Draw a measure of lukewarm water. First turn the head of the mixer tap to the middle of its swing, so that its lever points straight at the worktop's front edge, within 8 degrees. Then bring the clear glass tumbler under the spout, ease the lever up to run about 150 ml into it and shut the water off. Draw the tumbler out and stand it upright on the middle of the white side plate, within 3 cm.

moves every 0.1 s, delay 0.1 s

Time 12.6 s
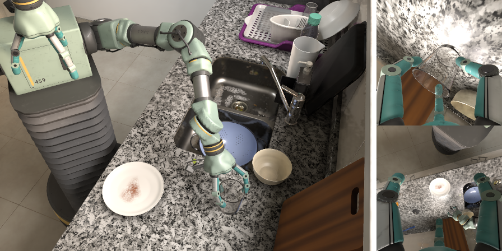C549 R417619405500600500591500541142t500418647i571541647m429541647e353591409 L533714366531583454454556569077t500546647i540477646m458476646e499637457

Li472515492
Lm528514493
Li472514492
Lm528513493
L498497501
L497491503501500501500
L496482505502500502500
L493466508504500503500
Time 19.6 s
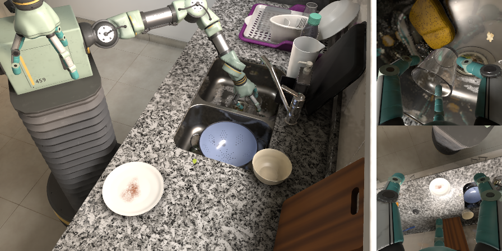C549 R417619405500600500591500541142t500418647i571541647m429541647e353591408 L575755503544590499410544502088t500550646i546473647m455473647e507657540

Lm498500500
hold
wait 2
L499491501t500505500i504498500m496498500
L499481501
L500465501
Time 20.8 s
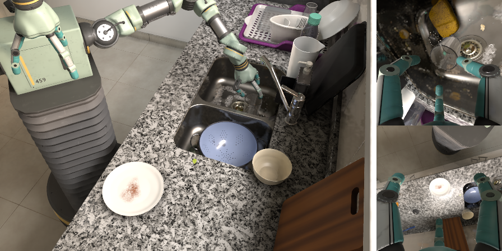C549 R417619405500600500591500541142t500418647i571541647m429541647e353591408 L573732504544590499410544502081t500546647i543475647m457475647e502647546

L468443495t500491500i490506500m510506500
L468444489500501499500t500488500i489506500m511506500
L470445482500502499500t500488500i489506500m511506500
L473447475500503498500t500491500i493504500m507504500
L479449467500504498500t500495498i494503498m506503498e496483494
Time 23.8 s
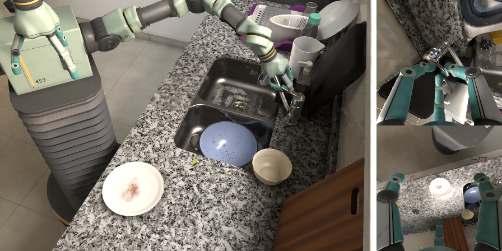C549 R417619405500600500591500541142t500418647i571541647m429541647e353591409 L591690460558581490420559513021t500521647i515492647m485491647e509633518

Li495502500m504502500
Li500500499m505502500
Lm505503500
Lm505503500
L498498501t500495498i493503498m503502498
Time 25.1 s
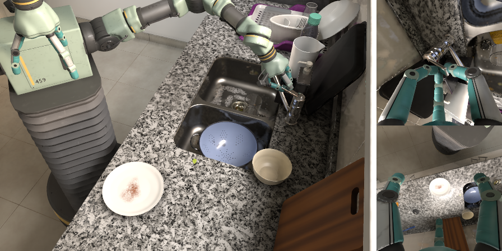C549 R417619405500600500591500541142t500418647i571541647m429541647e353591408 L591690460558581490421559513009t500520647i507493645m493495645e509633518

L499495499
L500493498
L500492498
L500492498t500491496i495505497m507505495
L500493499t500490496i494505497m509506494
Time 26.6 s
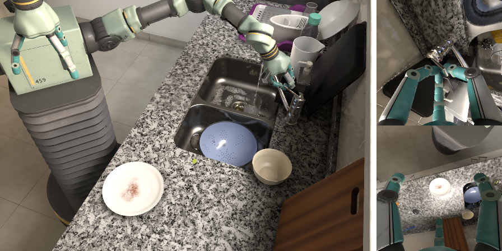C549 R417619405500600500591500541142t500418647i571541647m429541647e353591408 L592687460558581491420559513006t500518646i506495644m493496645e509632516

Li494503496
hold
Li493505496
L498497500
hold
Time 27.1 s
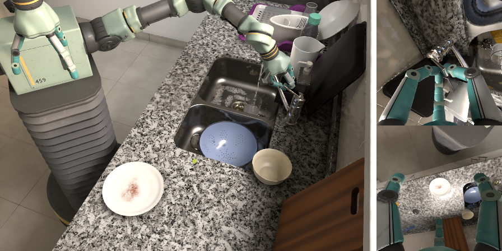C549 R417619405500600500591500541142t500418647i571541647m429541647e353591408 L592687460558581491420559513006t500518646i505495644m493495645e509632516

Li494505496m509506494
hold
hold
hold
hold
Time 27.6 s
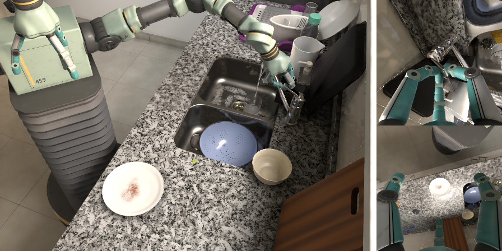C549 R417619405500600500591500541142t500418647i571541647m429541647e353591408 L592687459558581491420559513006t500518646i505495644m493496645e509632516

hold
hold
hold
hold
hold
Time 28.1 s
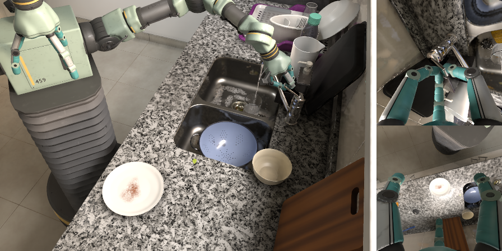C549 R417619405500600500591500541142t500418647i571541647m429541647e353591408 L592687459558581491420559513006t500518646i505495644m493496645e509632516

hold
hold
hold
hold
hold
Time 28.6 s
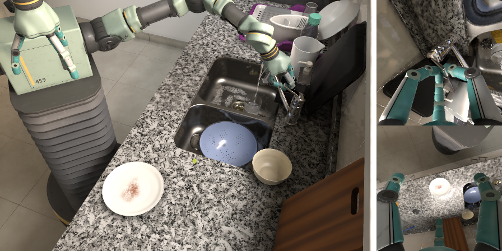C549 R417619405500600500591500541142t500418647i571541647m429541647e353591408 L592687459558581491420559513006t500518646i505495644m493496645e509632516

hold
hold
hold
hold
hold
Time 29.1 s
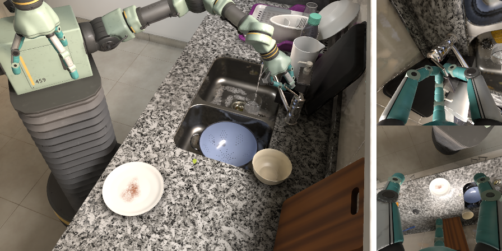C549 R417619405500600500591500541142t500418647i571541647m429541647e353591408 L592687459558581491420559513006t500518646i505495644m493496645e509632516

hold
hold
hold
hold
hold
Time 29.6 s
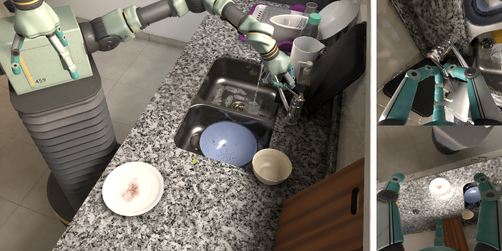C549 R417619405500600500591500541142t500418647i571541647m429541647e353591408 L592687459558581491420559513006t500518646i505495644m493496645e509632516

hold
hold
Lt499494497i498503498m505503497
hold
L497499501
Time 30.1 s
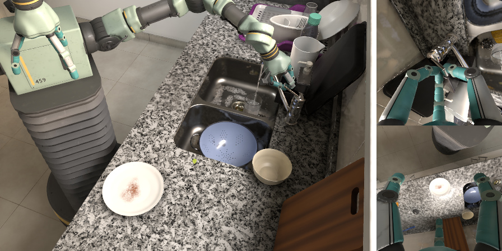C549 R417619405500600500591500541142t500418647i571541647m429541647e353591408 L592687459558581491420559513006t500518646i505495644m493496645e509632516

L496501501
L495503502
L494505502i497504497m506504496
L494507503t500493497i496505497m507505495
L494508503t500492496i494506496m509506494
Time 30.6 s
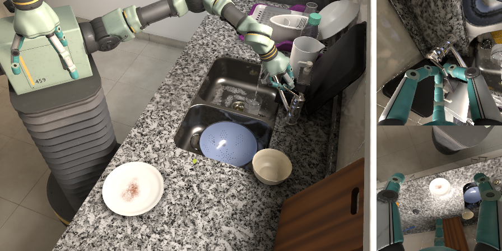C549 R417619405500600500591500541142t500418647i571541647m429541647e353591408 L592688459559580490421559513007t500518646i505494644m493494645e509632517

L495508503t500491496m509507494
L495507503i494507496
L496505502
Li495508496
hold
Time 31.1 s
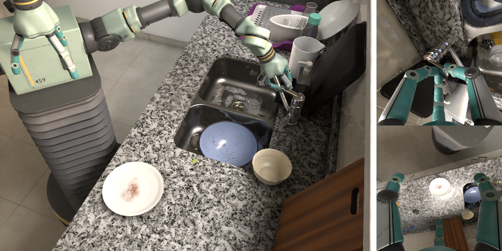C549 R417619405500600500591500541142t500418647i571541647m429541647e353591409 L591690460559580490421560513008t500518646i505493644m492494645e509633518

hold
L498501502t500495498i497504498m505504497
L498500502t500501500i499500500m501500500
Lt500502500i501499500m499499500
Lt500503500i503498500m497498500
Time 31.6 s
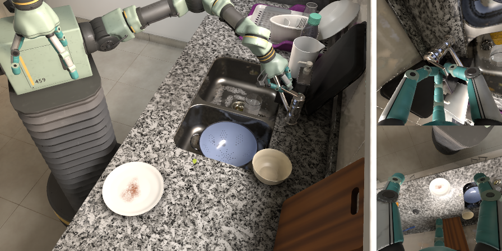C549 R417619405500600500591500541142t500418647i571541647m429541647e353591409 L591690460559580490421560513010t500520647i505492644m492494645e509633518

Lt500503500i504498500m496498500
L498499501t500503500i509497501m491496500
Lt500500499i512497502m490496501
Lt500499500i513498503m493498501
Lt500499500i507499502
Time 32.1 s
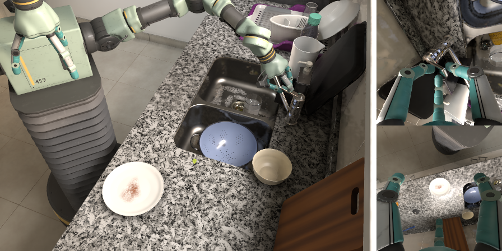C549 R417619405500600500591500541142t500418647i571541647m429541647e353591409 L591690460558581491420559513025t500522646i515489645m483489646e509633518

L497497502t500505501i506498501m495498501
L492494504t500513500i511494500m488493500e500503505
L484491507t500521500i517490500m481489500
L471488514500499501500t500525500i522487500m477487500
L460487520t500526500i524486500m476486500
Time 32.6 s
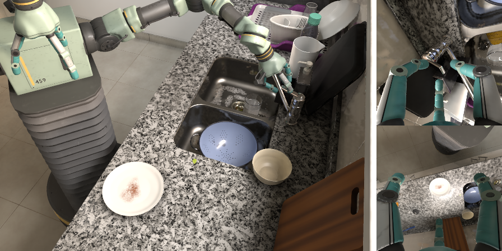C549 R417619405500600500591500541142t500418647i571541647m429541647e353591409 L588689461558581491420559513058t500538647i532482647m468482647e508633520

L451491527500498503500e483487538
L447497533501497505500e479482538
L446501539501496507500e476479537
L447506542501496507500
L454514545501495508500
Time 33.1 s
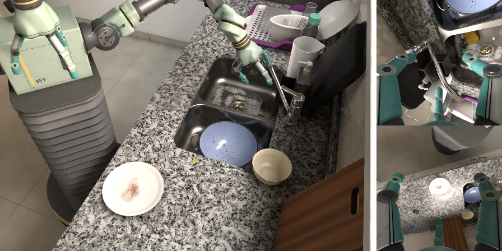C549 R417619405500600500591500541142t500418647i571541647m429541647e353591408 L567687474554584492417554511104t500560647i552470647m448470647e500628537

L464523548502495509500
L482533549502495509500
L499541546501495509500
L513547540501495508500
L521549534500496507500
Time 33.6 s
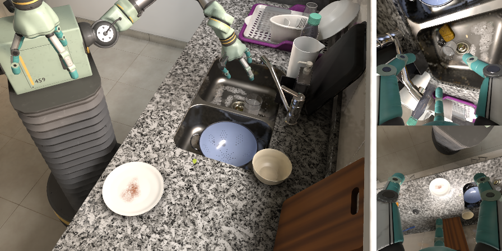C549 R417619406500600500591500541142t500418647i571541647m429541647e353591408 L557700494543590497410543505104t500560647i552470647m448470647e491625551

L526552526501497505500
L528552519500498503500e520536491
L529552510
L528548505
L523538501
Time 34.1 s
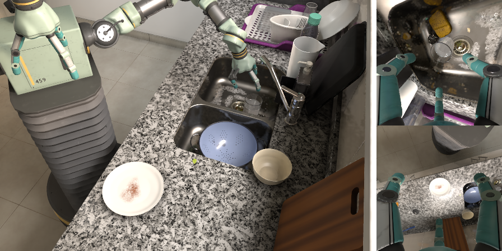C549 R417619405500600500591500541142t500418647i571541647m429541647e353591408 L569724503537593499407537502104t500560647i552470647m448470647e498638549

L516526500
L508513500
hold
hold
hold
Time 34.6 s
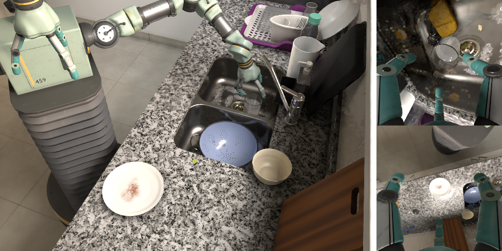C549 R417619405500600500591500541142t500418647i571541647m429541647e353591408 L575734504538593499407538502104t500560647i552470647m448470647e503647544

hold
hold
hold
hold
L499499500
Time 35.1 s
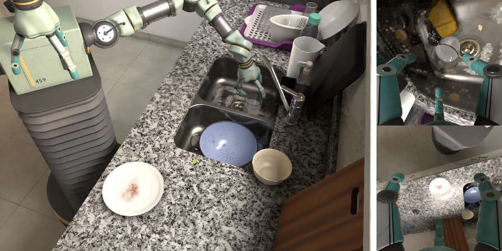C549 R417619405500600500591500541142t500418647i571541647m429541647e353591408 L575734504538593499407538502104t500560647i552470647m448470647e503647544

hold
hold
L498498500
hold
hold
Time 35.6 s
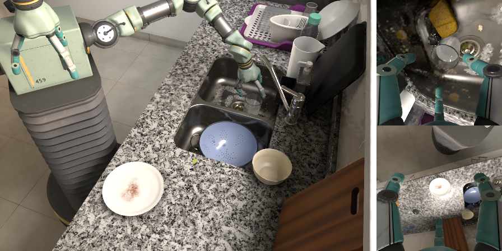C549 R417619405500600500591500541142t500418647i571541647m429541647e353591408 L575734503538593499407538502104t500560647i552470647m448470647e503648544

L499505501
L500514501
L501526500
L502532500t500493500i497502500m504502500
L502534500i496503500m504503500
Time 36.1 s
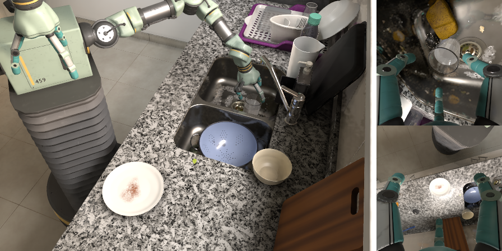C549 R417619405500600500591500541142t500418647i571541647m429541647e353591408 L576742503537593499407537502103t500559647i552470647m449470647e505652542

L501532501m504503500
L500526501t500499500i496503500m503502500
L499519501
L499510501i498501500m502501500
Li496502500m505503500
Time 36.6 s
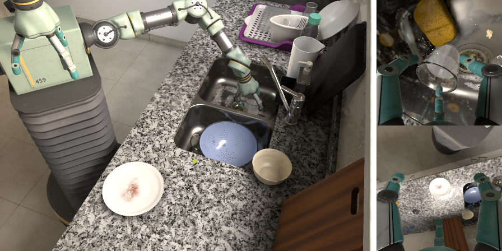C549 R417619405500600500591500541142t500418647i571541647m429541647e353591408 L576754503538593499407538502091t500554647i547473647m453473646e507658539

Lt500492499i487507499m514508499
L498498500t500495500i496502500m503502500
Lt500489500i492504500m507504500
Lt500498500i497502500m503502500
Lt500491499i487508498m514508498
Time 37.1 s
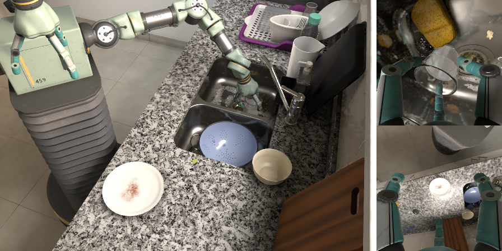C549 R417619405500600500591500541142t500418647i571541647m429541647e353591408 L576754503538593499407538502076t500547647i539477647m460477646e507658539

Lt500484497i478513494m523513494
Lt500479495i473515491m527515491
hold
hold
L499490500t500481496
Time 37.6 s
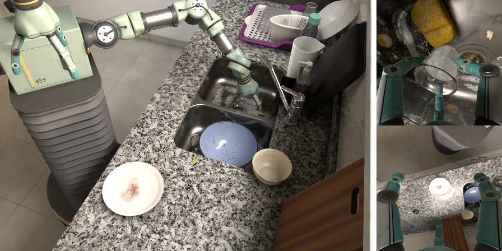C549 R417619405500600500591500541142t500418647i571541647m429541647e353591408 L576754504537593499407537502072t500546646i538478646m462479646e507658539

L498480500
L495464501
L490452501
L483443501e487470518
L477441501
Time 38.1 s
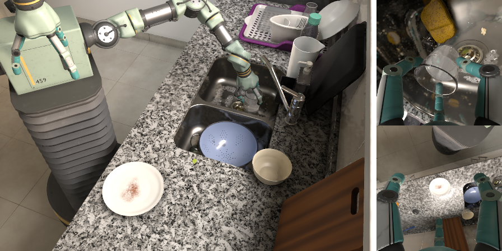C549 R417619405500600500591500541142t500418647i571541647m429541647e353591408 L575743503538593499407538502072t500546646i538478646m462479646e505652541

L475441501
L474443501
L474443500
L473444499
L472445493500502501500e482473510
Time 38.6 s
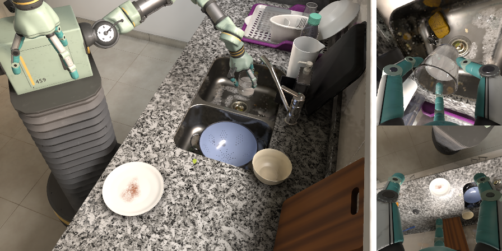C549 R417619405500600500591500541142t500418647i571541647m429541647e353591409 L564718504538593499408538502072t500546646i538478646m462479646e497636550

L470449484500505501500
L469459470500509500500
L469470459500513500500
L471482450500515500500
L473490444500517500500
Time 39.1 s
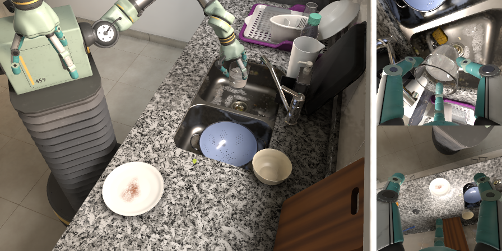C549 R417619405500600500591500541142t500418647i571541647m429541647e353591408 L551700492537593495408538513072t500546646i538478646m462479646e490625552

L474496442500518500500
L474498441500518500500e524517475
L473498441499518500500e524519473
L472497442499518500500e524521470
L471497443499518500500e522517466
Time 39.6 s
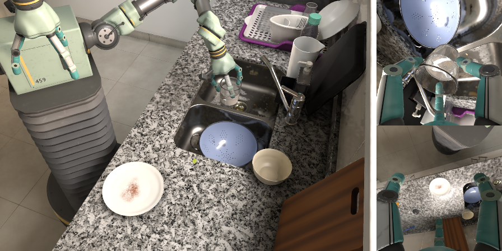C549 R417619405500600500591500541142t500418647i571541647m429541647e353591408 L540699466534593485415537537072t500546646i538478646m462479646e499629542

L470497443500519500500e520511462
L468497444499519500500i474514492m527513492e515499459
L465497445499519500500e510489456
L462496447499518500500
L460497448499519500500
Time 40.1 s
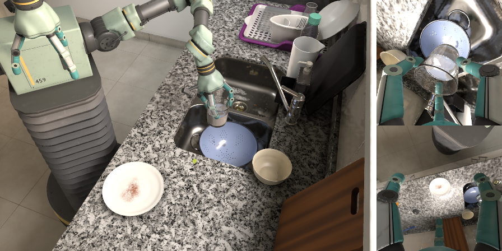C549 R417619405500600500591500541142t500418647i571541647m429541647e353591408 L527700440529593477429537560072t500546646i538479646m463479646e506631525

L458497449499519500500
L456497450499519500500
L454497452499519500500
L452497454499519500500
L450496457499518501500e493491454
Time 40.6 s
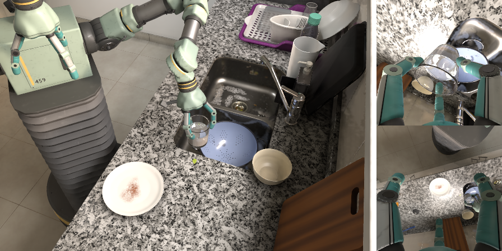C549 R417619405500600500591500541142t500418647i571541647m429541647e353591408 L508700418521593470448537577072t500546646i538479646m463479646e505621503

L449496459499518501500
L448496461499518501500
L447497461499519500500
L447497462499518500500
L447497462499518500500
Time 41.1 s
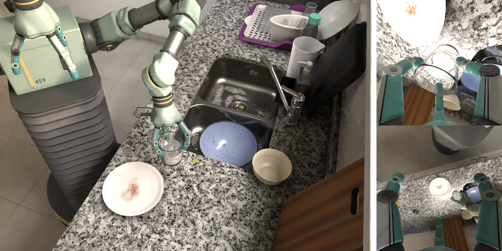C549 R417619405500600500591500541142t500418647i571541647m429541647e353591409 L486700400512593465472537589072t500546646i538479646m463479646e501617483

L447497462499518500500e482500454
L447498463499518500500
L451502466499516500500e486513457
L457506470499514500500e495527462
L471512481500509500500e503532472
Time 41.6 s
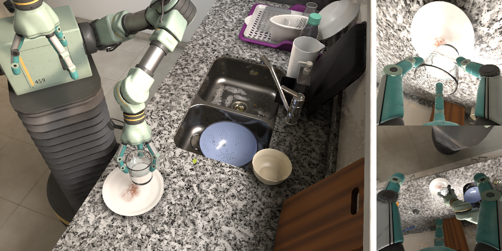C549 R417619405500600500591500541142t500418647i571541647m429541647e353591409 L463701383502593463496537593072t500546646i538479646m463479646e492616463

L486515491
L495511499
hold
hold
Li473513492
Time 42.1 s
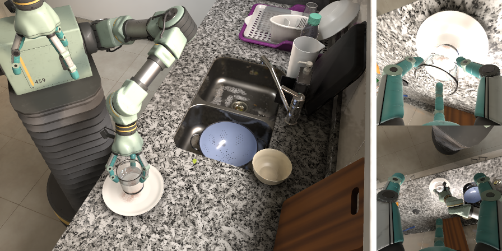C549 R417619405500600500591500541142t500418647i571541647m429541647e353590409 L458706379500593463501537593072t500546646i538479646m463479646e493624455

hold
hold
L499500501
L499502501
L499503501
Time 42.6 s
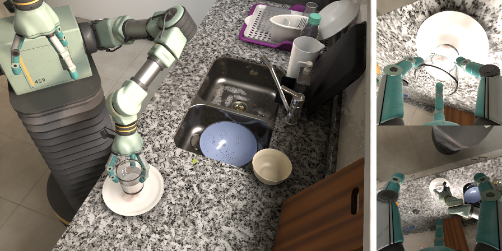C549 R417619405500600500591500541142t500418647i571541647m429541647e353591409 L458707379500593463501537593072t500546646i538478646m463479646e493624455

L498503501
L498503501
L498504501
L499504501
L499504501
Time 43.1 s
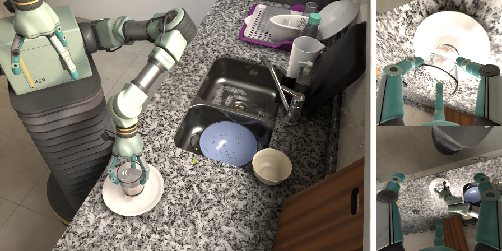C549 R417619405500600500591500541142t500418647i571541647m429541647e353591409 L458709379500593463501537593072t500546646i538478646m463479646e493626455

L498503501e503509498
L498503501e503509498
L498503501e502509497
L499503501e502507498
L499497501e500501499
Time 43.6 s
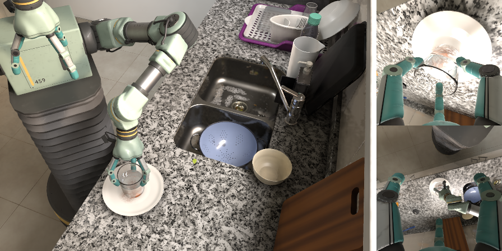C549 R417619405500600500591500541142t500418647i571541647m429541647e353591409 L458711379500593463501537593072t500546646i538478646m462479646e494628454

Le499500499
hold
hold
L498497501
hold
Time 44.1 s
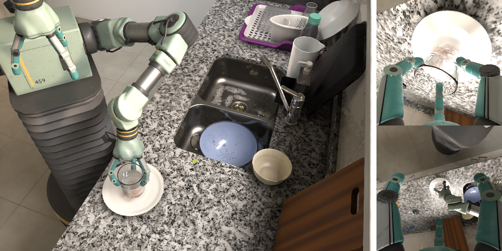C549 R417619405500600500591500541142t500418647i571541647m429541647e353591409 L458711379500593463501537593072t500546646i538478646m462479646e494628454

L498498501t500491499i486507497m514507497
Lt500500499i500500501m500500501
Lt500501500i501499500m499499500
Lt500502500i502499500m498499500
L499499501t500503500i503498499m498498499
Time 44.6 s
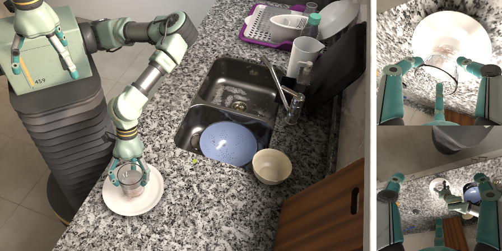C549 R417619405500600500591500541142t500418647i571541647m429541647e353591409 L458711379500593463501537593077t500548646i540477647m460478647e494628454

Lt500508500i507496500m493495500
Li507496500m492495500
Lt500504500m494496500
hold
hold
